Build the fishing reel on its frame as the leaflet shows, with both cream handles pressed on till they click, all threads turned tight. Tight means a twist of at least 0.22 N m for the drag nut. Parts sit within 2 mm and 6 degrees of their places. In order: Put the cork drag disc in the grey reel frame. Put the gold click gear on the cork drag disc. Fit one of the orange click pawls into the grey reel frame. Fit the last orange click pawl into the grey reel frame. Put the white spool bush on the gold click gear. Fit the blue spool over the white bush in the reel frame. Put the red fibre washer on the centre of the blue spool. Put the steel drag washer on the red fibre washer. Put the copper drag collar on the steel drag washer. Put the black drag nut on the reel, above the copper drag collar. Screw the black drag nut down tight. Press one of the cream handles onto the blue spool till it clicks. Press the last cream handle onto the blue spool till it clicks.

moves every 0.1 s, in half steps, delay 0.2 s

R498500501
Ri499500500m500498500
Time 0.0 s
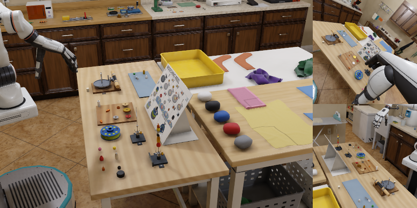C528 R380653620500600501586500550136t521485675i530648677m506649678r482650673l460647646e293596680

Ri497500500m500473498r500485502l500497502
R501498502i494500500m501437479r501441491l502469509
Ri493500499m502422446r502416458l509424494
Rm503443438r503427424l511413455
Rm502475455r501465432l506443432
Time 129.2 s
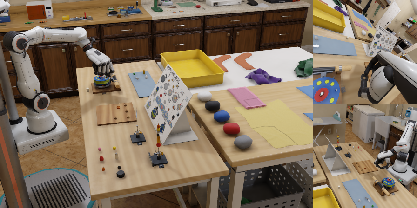C528 R416715744500600498590499456010t524543655i525586656m509564592r485559582l469559574e323633673

R472486599504486502500
R477496583504488502500
R483510563501488502500
R489522536503492500500
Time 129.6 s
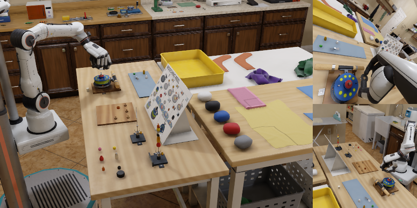C528 R410712764500600498594499466010t524543655i525586656m509564592r485559582l469559574e329633682

R495526514504494502500
R500522503
R502516499
R502510499
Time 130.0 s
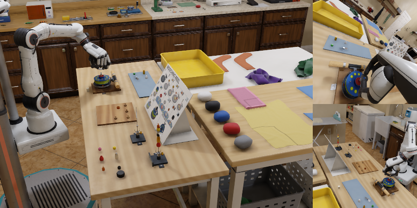C528 R409717770499600499596500470010t524543655i525586656m509564592r485559582l469559574e331633685

R500504497
hold
hold
hold
hold
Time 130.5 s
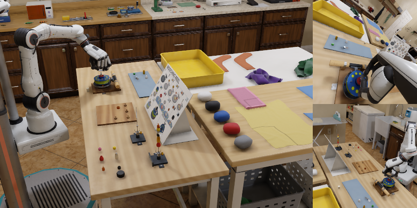C528 R409719770499600499596501470010t524543655i525586656m509564592r485559582l469559574e331633685

hold
hold
R500498497
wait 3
R498508497
R496516498
R498516497t501504498i500497499r500501499
R502510496
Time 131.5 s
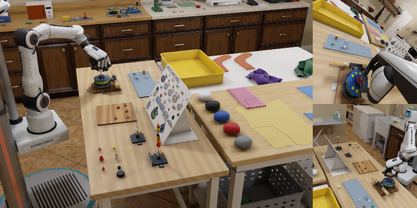C528 R409721769499600499596501470010t524543655i525586656m509564592r485559582l469559574e331633685

R502508496
R500510497
R499516498
R499522498
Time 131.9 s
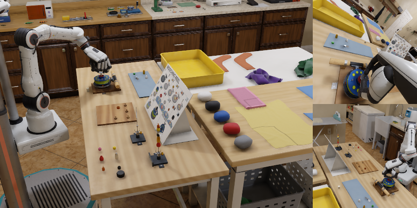C528 R409723769499600499596501470010t525543654i525586657m509564592r486560581l469559574e331633685

R500520497
R502512499
R502506499
hold
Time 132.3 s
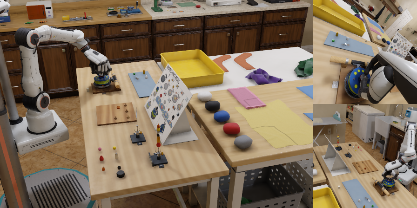C528 R409727769499600499596501470010t525543654i525586657m509564592r486560581l469559574e331633686

hold
Rt500502499i500498499
Rt500501500i500500501
Rt500499500i500501500
Rt500498500i500502500
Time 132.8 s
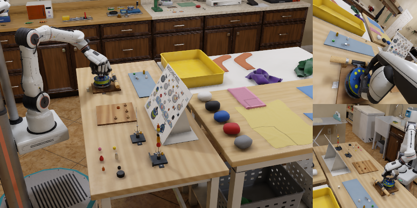C528 R409727769499600500596501470010t525543654i525586656m509564592r486560581l469559574e332633686

Rt500497500i500503500
R499498498t500496500i500503500
Rt499490502i499510500m500499505r500498503l500499502
Rt499491501i499510500m500499508r500498506l499500504
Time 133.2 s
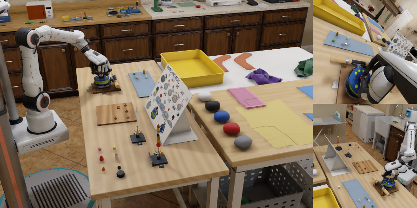C528 R409728769499600499596501470013t525541654i525588657m509564592r486560581l469559574e332633686

Rt499496500i499508500m500499510l501497507
Rm500500508l501499505
Rm500500505r500500503
Rt500501500m500500503r500500503l500500502
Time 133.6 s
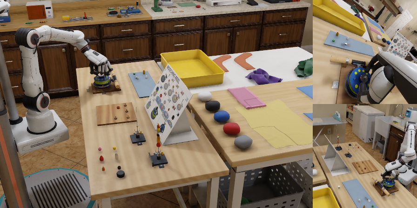C528 R409728769499600499596501470026t524533655i524598657m509562601r486558587l469557580e332633686

R500486497t500507500i500495500m500500502r500499506l501499504
R501460494
R501452482500498500500i500495500l501499502
R498466461
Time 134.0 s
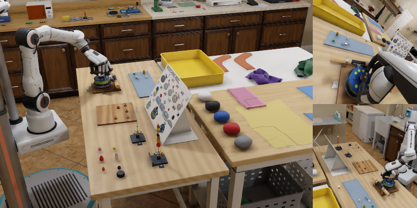C528 R409726769499600499596501470021t524537655i524596657m509562605r486557592l469556584e331633685

R497486437500496500500t500499499i500498499m500500499r500500499l500500499
R497500417t500498500i500499500m499500500r500500501l501500500
R501510402500496500500t500497500i500498500r500501500
R505516398t501501499i501496499m500500498r500501498l500500498
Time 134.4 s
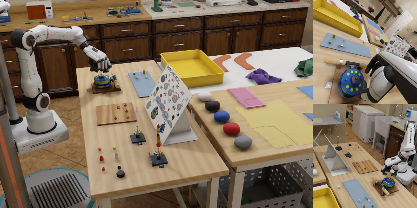C528 R409720759499600500596501473016t524540654i524593656m509562605r486557593l470556584e325633674

R511518399499498498500t501502500i500499500m500500501r500501500l499500500
R518520398499496498500i500501500r500500501l500500501
R525520403497496500500m500500502l501500501
R534518406497498500500
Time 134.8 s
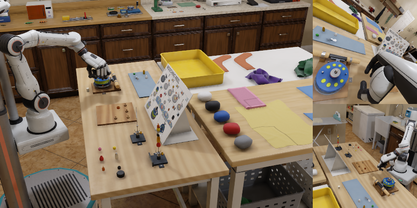C528 R410724738499600500597501475015t524540654i525591656m509562604r486558593l469556584e312636661

R545520408499498498500
R552520410499496498500
R560518414
R568518421498498497500
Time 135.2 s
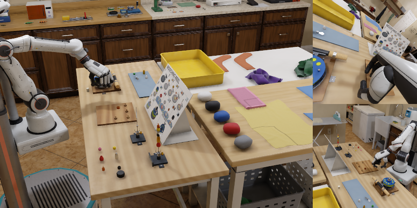C528 R418728718498600501598502479015t525541655i525593657m509562605r486557594l470556585e303638664

R573520427498496497500
R571522431
R562524443498498497500
R545528461
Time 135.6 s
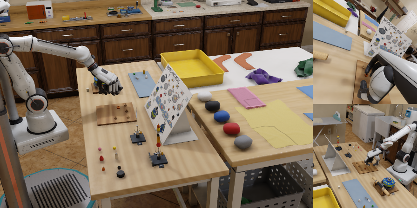C528 R432732701498600501598502482015t525541654i525593657m509562605r486557594l470556585e308635674

R525528476
R510526490498500497500
R503522498
R503516500499498498500
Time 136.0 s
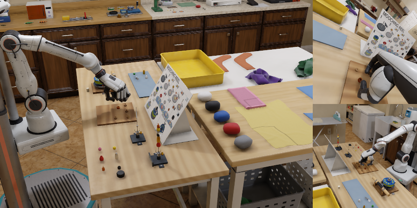C528 R440738694499600500598502482015t525541654i525593657m509562605r486557594l470556585e314634678

R501508502
R500502500
hold
hold
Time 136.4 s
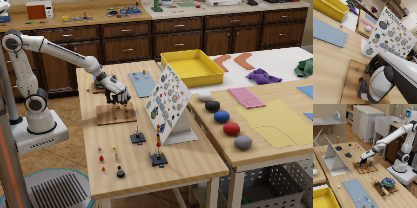C528 R441741694499600500599501484015t525541654i525593657m509562605r486557594l470556585e316634678

hold
hold
hold
R500500500
hold
R498500501
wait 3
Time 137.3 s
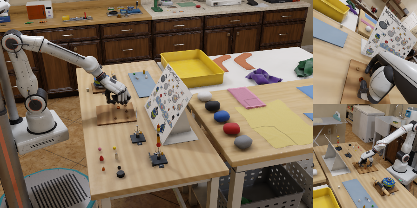C528 R441741694499600500599500484015t525541654i525593657m509562605r486557594l470556585e315634678

R500514500
R500528500
R499530498
R499520498
R500514500
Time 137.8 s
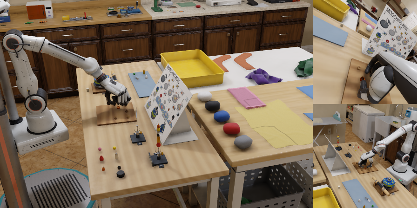C528 R441745694499600500599501484015t525541654i525593657m509562605r486557594l470556585e318633678

R500510500
hold
R497504500
hold
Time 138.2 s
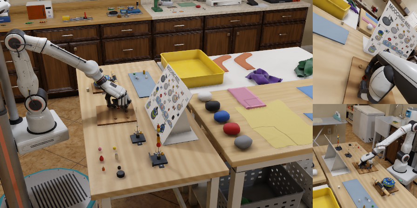C528 R441748694500600500599500484015t525541654i525592656m509562605r486557594l470556585e319633678

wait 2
Rt500503500i500498501
Rt500505500i500496501
hold
Ri501495500
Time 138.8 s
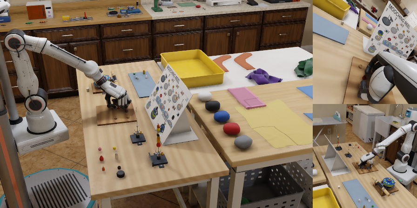C528 R441748694500600500599500484014t525542654i525592656m509562605r486557594l470556585e319633678

Rt500502500i501495500
Ri501495500
R497504500t500502500i500495500
Rt500503500i500495500
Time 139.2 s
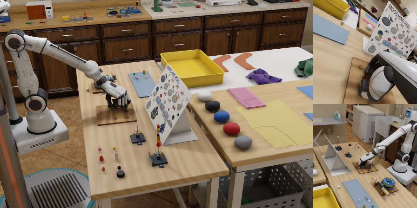C528 R441748694500600500599500484008t525546655i525589656m509562605r486557594l470556585e319633678

Ri500495500
Rt500503500i501495500
Rt500499500i500499500
Rt501505497i501494497m500500498r500500498l500500498
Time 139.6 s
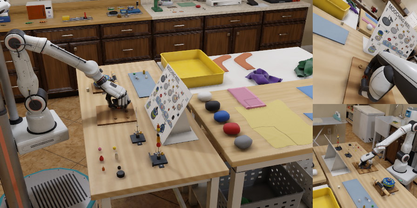C528 R441748694500600500599500484004t525548655i525585657m509562605r486557594l470556585e319633678

Rt501511494i502489494m500499495r500500496l500500496
Rt502515493i503485493r500500496l501500496
Ri502487494m500500495r500500496l501501496
Rt502515494i502486494m500500495r500500496l501501496
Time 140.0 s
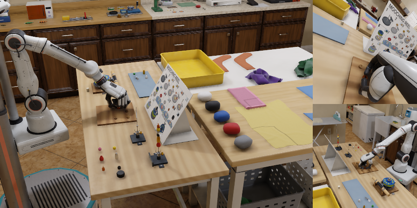C528 R441748694500600500599500484001t525550654i526583655m509561602r486557591l470556582e319633678

Rr500500496
Rt502515493m500500496r500501496l500501497
Rm500500496r500501496l500501497
hold
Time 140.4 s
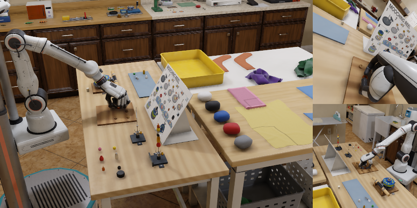C528 R441748694500600500599500484001t524550654i526583656m509561597r486557586l470557578e319633678

R499494498m500500496r499501496l500501497
R498482501
R499462506m500501497r499501497l500501498
R495448514500502500500m500502498r500502498l500501499
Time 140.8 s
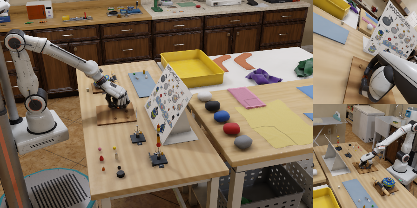C528 R440747694499600500599501483001t524550654i526583656m509561592r486558582l470558574e318633678

R485446536500504500500
R473452561
R466458581500504500500
R462464592
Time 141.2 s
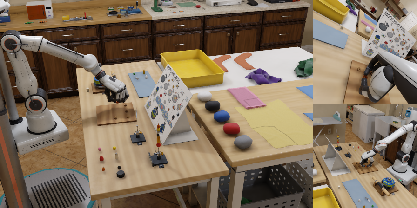C528 R438737700500600500598500482002t524550654i526583656m509563589r486560580l469559573e312634675

R461468595501504502500
R461466597
R461468595502502503500
R459468599502504503500
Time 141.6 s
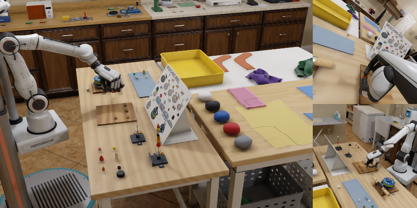C528 R430729719501600499598499478002t524550654i526583656m509563589r486560580l469559573e313635670

R460468596501504504500
R460468596501504504500
R461468595
R460470593502502503500
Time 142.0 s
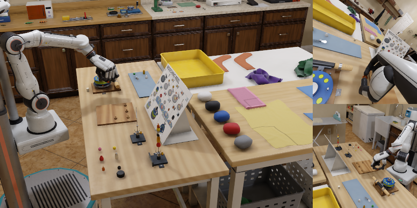C528 R422722739501600499597499475002t524550654i526583656m509563589r486560580l469559573e320634671

R460470593502504503500
R463474591
R468490574501502502500
R477506553
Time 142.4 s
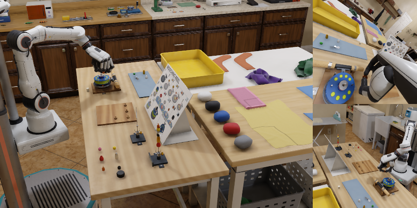C528 R413715759501600499596499472002t524550654i526583656m509563589r486560580l469559573e328633679

R487516530
R496520511502500503500
R500518500
R502512499
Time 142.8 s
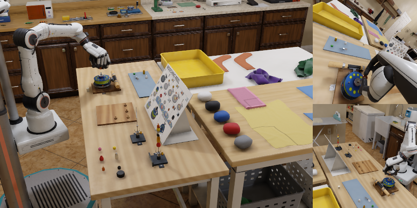C528 R409716770500600499596499471002t524550654i526583656m509563589r486560580l469559573e330633684

R499506498500502500500
hold
hold
hold
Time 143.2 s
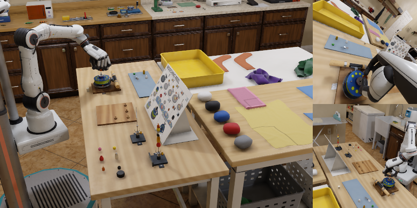C528 R409719770499600499596500470002t524550654i526583656m509563589r486560580l469559573e331633685

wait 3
R502500496
hold
R500498497
hold
hold
